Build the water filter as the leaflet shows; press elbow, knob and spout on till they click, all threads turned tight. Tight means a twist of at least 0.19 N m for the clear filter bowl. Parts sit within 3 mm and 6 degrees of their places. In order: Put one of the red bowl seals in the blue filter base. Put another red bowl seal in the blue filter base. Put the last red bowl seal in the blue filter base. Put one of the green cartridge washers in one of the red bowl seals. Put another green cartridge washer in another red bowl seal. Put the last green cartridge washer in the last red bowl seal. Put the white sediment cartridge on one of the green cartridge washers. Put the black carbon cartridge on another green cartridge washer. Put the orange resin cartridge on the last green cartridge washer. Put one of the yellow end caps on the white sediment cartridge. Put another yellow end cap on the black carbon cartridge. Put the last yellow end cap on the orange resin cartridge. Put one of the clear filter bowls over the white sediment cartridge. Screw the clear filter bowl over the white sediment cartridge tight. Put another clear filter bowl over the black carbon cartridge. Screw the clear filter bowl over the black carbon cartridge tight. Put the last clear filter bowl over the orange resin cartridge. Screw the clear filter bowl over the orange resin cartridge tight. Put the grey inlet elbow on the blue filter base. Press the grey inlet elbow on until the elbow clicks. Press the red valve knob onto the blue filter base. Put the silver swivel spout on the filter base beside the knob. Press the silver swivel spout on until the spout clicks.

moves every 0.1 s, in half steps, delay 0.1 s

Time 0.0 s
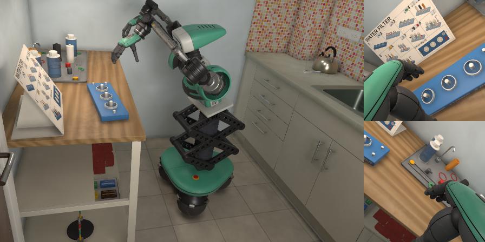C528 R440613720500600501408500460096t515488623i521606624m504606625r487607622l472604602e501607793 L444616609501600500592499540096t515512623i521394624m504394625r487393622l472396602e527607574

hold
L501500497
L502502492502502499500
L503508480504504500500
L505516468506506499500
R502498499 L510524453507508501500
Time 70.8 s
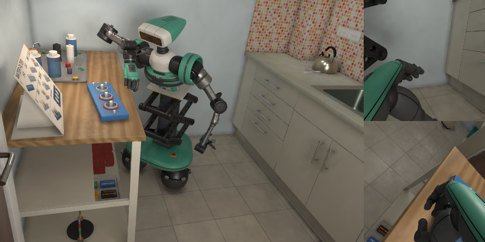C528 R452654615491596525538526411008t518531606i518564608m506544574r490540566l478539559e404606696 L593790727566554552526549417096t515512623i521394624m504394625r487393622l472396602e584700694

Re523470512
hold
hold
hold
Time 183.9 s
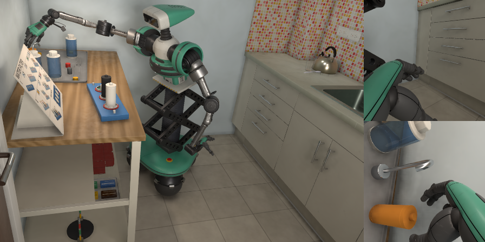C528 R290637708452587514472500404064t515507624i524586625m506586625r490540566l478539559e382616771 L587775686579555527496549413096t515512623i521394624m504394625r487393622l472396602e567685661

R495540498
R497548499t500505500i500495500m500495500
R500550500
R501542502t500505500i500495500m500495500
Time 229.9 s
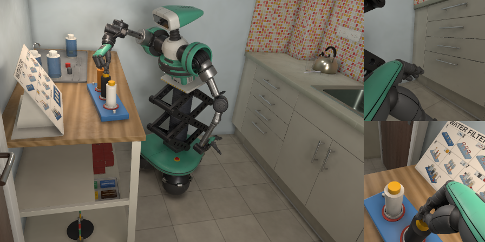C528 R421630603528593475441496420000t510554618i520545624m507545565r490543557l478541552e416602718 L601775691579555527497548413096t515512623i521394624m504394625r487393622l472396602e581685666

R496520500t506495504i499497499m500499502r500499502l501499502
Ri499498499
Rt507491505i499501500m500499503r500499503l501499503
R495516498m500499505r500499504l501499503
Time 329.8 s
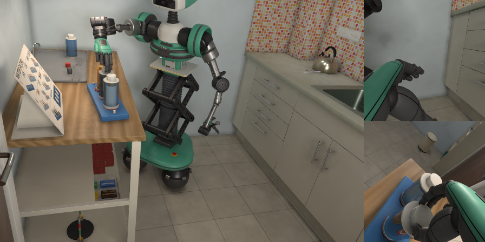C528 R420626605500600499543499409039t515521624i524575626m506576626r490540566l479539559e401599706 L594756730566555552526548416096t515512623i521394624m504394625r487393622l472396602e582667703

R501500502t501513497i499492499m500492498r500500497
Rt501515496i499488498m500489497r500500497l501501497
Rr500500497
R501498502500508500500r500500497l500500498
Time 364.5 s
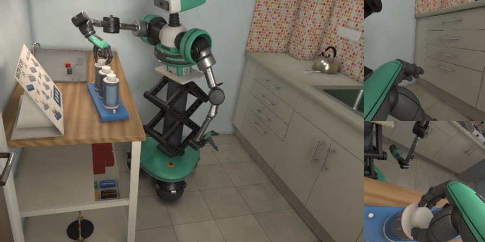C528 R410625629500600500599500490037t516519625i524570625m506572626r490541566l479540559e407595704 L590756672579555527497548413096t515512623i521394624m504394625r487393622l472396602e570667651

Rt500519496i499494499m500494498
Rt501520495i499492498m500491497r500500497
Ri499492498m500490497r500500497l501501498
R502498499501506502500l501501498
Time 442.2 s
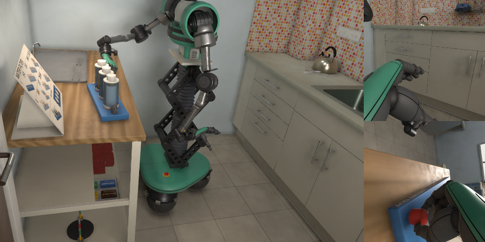C528 R412659649472587459583500444013t515527624i515566625m507545563r490542556l478542550e445614750 L573720615583555492461548422096t515512623i521394624m504394625r487393622l472396602e547632609

hold
R500500500t506544477i509456474r500501500
R500504500t507546475i510454472
R500510500t507547474i510453471
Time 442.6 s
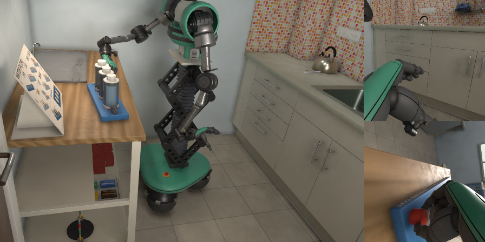C528 R412660649472587459583500444013t515527624i515566625m507545563r490543556l478542550e445614750 L573720615583555492461548422096t515512623i521394624m504394625r487393622l472396602e547632609

R501514497t507546475
R503518496500500500500
R503522496
R503526496
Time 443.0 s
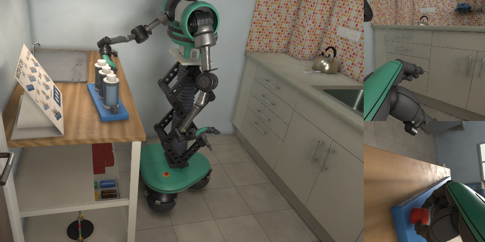C528 R411660649472586458582500443012t514529623i515568625m507545563r490543556l478542550e445614750 L573720615583555492461548422096t515512623i521394624m504394625r487393622l472396602e547632609

R503530496
R498502497500500500500
R501500497502500499500
hold
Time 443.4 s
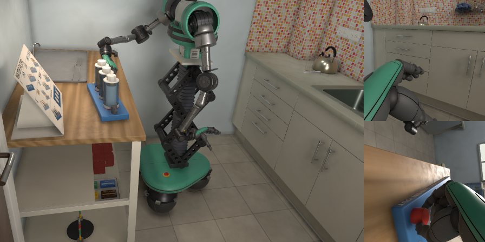C528 R411660650471586458582500443012t514529623i515568625m507545563r490543556l478542550e445614751 L573721616583555492461548422096t515512623i521394624m504394625r487393622l472396602e547632609

hold
hold
hold
hold
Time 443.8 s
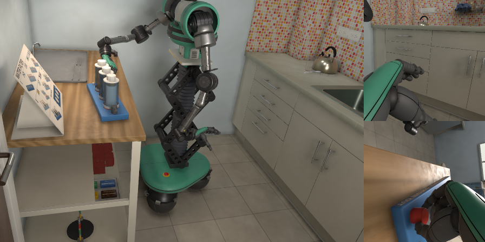C528 R411660649471586458582500443012t514529623i515568625m507545563r490543556l478542550e445614751 L573720615583555492461548422096t515512623i521394624m504394625r487393622l472396602e547632609

R504508495502500499500
R504512495t506544476
R504518495
R504522495
R503526496
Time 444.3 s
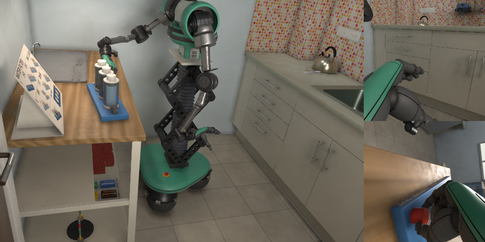C528 R411660649471587459582500443012t513529623i515568625m507545563r490543556l478542550e445614750 L573720615583555492461548422096t515512623i521394624m504394625r487393622l472396602e547632609

R503530496502498499500
R503532496
R503534494
R503538494
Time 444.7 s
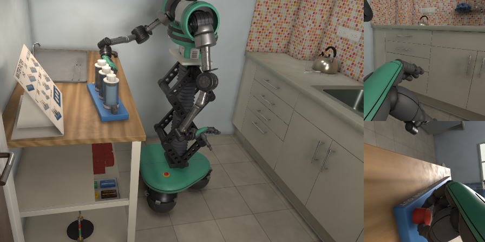C528 R411661650471586458582500443011t509530622i515568624m507545563r490543556l478542550e446615751 L573720616583555492461548422096t515512623i521394624m504394625r487393622l472396602e547632609

R503540494
R497500495502500499500
R499500494i510453473
hold
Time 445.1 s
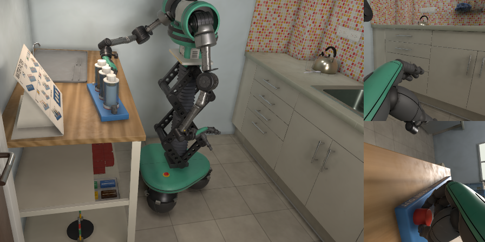C528 R412662650471586457582499443012t508529622i515567624m507545563r490543556l478542550e446615751 L573720616583555492461548422096t515512623i521394624m504394625r487393622l472396602e547632609

hold
hold
hold
R499500498
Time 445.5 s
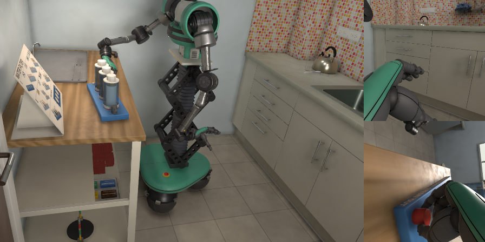C528 R411661650472586458582499443012t509529623i516567624m507545563r490543556l478542550e446615751 L573720615583555492461548422096t515512623i521394624m504394625r487393622l472396602e547632609

hold
hold
hold
R500500500
hold
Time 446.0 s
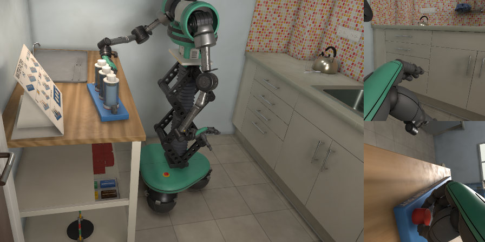C528 R411661650472586458582499443012t509529623i516567624m507545563r490543556l478542550e446615751 L573720615583555492461548422096t515512623i521394624m504394625r487393622l472396602e547632609

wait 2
Rt509539482i507458479
Rt504518495i503481494
Rt500499500i500501500
hold
Rt500499500i499502500
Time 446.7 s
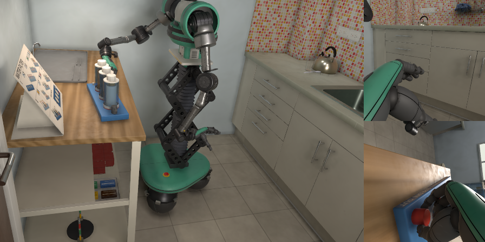C528 R411661650472586458582499443014t509527623i517568625m507545563r490543556l478542550e446615751 L573720615583555492461548422096t515512623i521394624m504394625r487393622l472396602e547632609

Rt500499500i500502500
Rt501496500i500504500m500500501
Rt504492500i500507500m500499505r500500503l500499501
Rt505494501i499506501m500498507r500499504l501498505
Ri499503501m500499507r500496505l500498504
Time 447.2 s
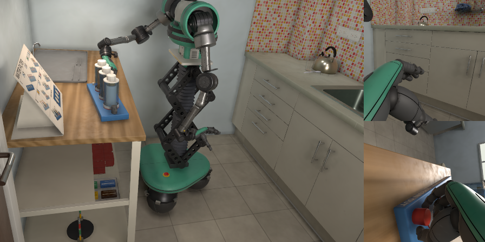C528 R411661650471586458582500443021t510522623i516573625m507544564r490543556l478542551e446615751 L573720615583555492461548422096t515512623i521394624m504394625r487393622l472396602e547632609

R500498500t502496501i499503501m500500506r500498506l501499506
R497486499502502499500t502494501i500505500m500501504r500500504
R495472498503504496500i500504500r500501503l501500504
R481460504503514494500r500500502l500500502
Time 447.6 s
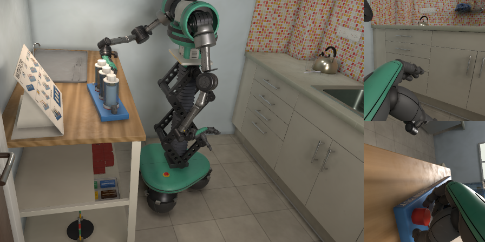C528 R411661650472586459582500443029t514516624i515578626m506543573r490541563l479539557e446615751 L573720615583555492461548422096t515512623i521394624m504394625r487393622l472396602e547632609

R469456510505526488500m500500501
R459452516505534484500r500499501l500500501
R455452518505536484500
R455454518503536485500
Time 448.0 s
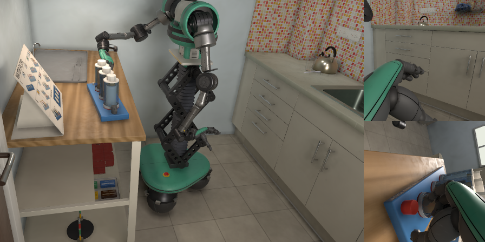C528 R407653651472589464574497433034t515513625i515581626m506544574r490541565l479539559e443612752 L573720615583555492461548422096t515512623i521394624m504394625r487393622l472396602e547632609

R455454518503536485500
R456456520503536485500
R455454518505534484500
R455454518505534484500
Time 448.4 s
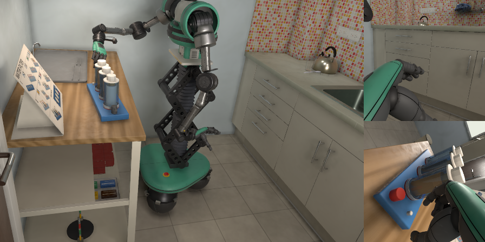C528 R398644655474593473555491417034t515513625i515581626m506544574r490540566l479539560e441609754 L573720615583555492461548422096t515512623i521394624m504394625r487393622l472396602e547632609

R455454518503536485500
R455454518504536486500
R455454518504536486500
R454454519505534484500
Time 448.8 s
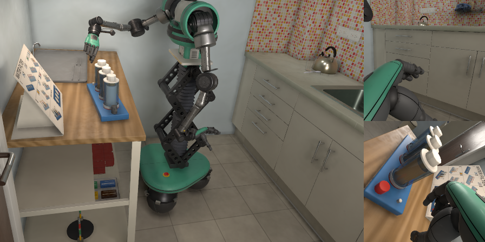C528 R388634660480596482528489405034t515513625i515581626m506544574r490540566l479539560e438605754 L573720615583555492461548422096t515512623i521394624m504394625r487393622l472396602e547632609

R454456519505534484500
R455456518503534485500
R455454518504536486500
R454454519506536485500
